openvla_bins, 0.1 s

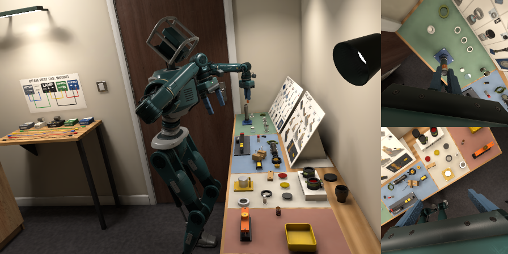R 112 -85 1259, 38 91 18, -48 36 -80, 110. L 392 -200 2005, 13 93 34, 47 24 -85, 15. Base. Camera 723, -14 -93 -34

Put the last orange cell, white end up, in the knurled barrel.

128 128 128 128 128 128 255 127 128 127 128 128 128 23 128 128 128
